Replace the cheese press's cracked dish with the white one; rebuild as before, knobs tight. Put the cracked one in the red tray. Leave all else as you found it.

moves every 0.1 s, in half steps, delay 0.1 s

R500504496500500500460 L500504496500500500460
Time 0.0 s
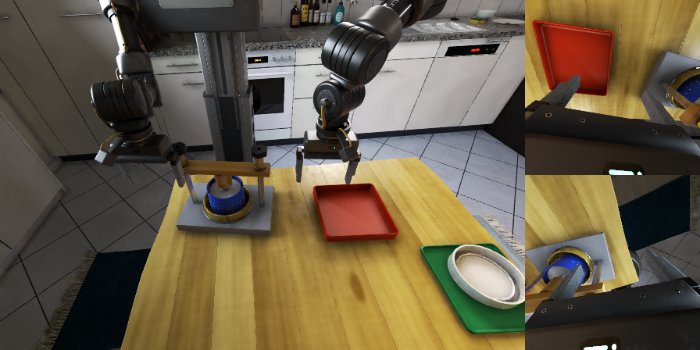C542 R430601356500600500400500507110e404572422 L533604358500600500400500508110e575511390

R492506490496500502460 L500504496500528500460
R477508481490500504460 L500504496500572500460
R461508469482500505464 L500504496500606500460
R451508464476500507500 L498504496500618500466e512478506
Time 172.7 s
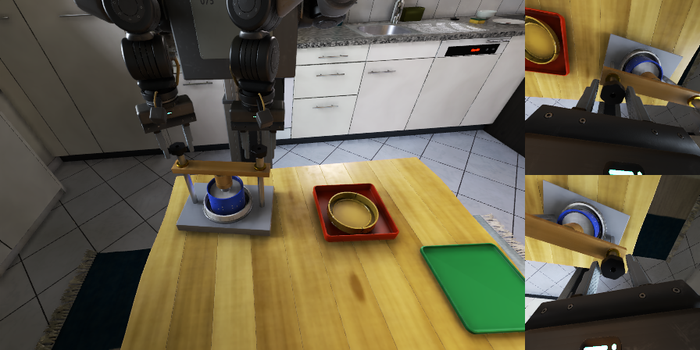C542 R444587368500600500411500454047e391488367 L494587363500600500400500506047e543482363

hold
hold
R502502496500456500500 L500504496500458500500
R500502496500412500500 L500502496500416500500
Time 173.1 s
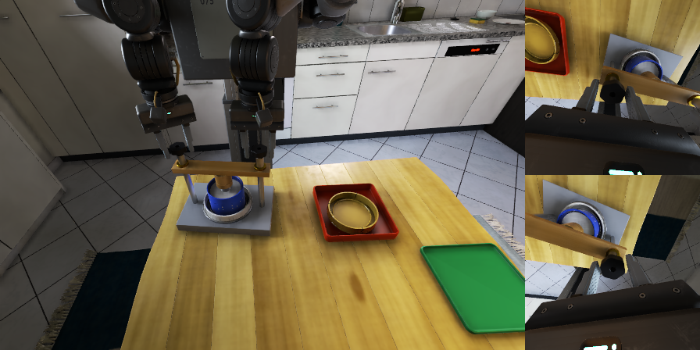C542 R444587368500600500415500447047e391488367 L494587363500600500400500498047e543482363

R500504496500386500500e504480508 L500502496500390500500e504494504
R500504496500382500500 L498502496502388500500
R502502498500382500500 L498504498502388500500
R502502498500384500500e504482506 L500504498500388500500e506496502
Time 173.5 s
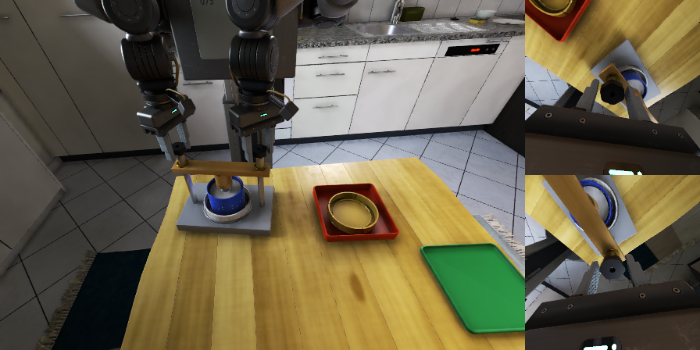C542 R444587368500600500468500405047e391487367 L494587363500600500422500437047e544483363

R500504496500384502500 L500504496500388500500
R500504496500382502500 L500502496500388500500
R502502496500382500500e508480508 L498502496500388500500
R502502496502382500500 L500504496500388500500
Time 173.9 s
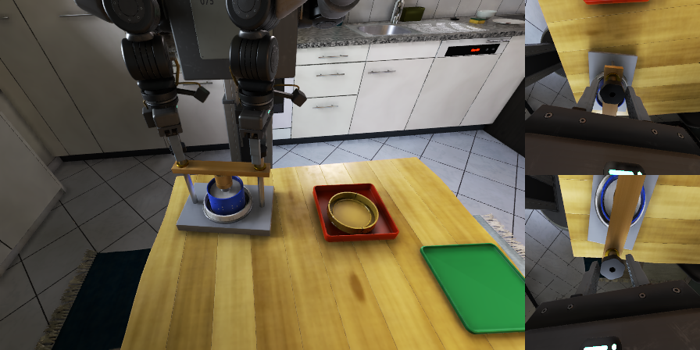C542 R444587368500600500554500416047e392487367 L494587363500600500496500400047e546486361

R500502496500384500500 L498504498500388500500e502494502
R500504498500382500500 L500504498500388500500
R500504498500384500500 L498502496500388500500
R500504496500384500500e506480508 L498502496500388500500
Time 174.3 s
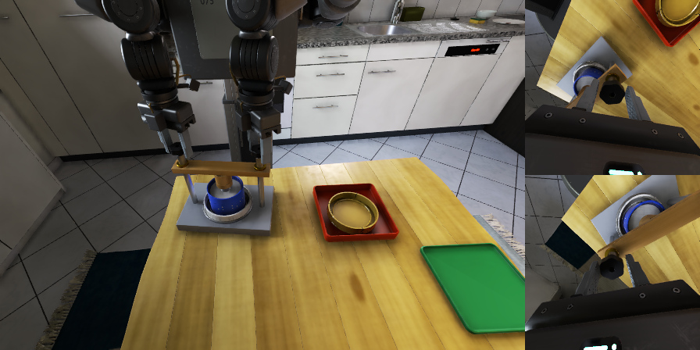C542 R444587368500600500598500479047e392486367 L494587363500600500565500424047e547488360

R500502496500384500500 L500502496500388500500
R502502496500382500500 L500504496500388500500e502494502
R502502498500382500500 L500504498500388500500
R500502496500382500500 L498504498500388500500
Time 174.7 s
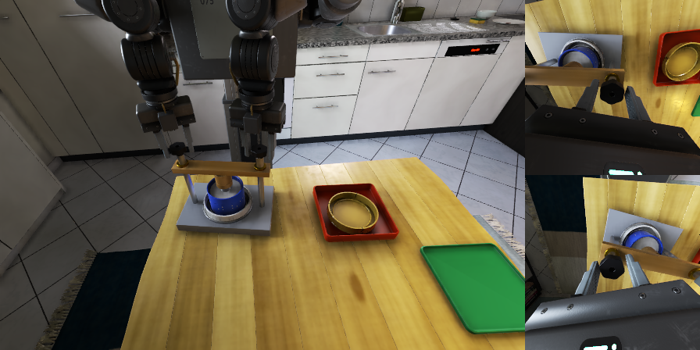C542 R444587368500600500584500555047e393485368 L494587363500600500600500490047e548490360

R500502496500384500500e506480508 L498504498502388500500
R500504496500382500500 L498504496502388500500
R502504496500384500500 L500502496500390500500e500492504
R502504498500382500500 L500502496500388500500
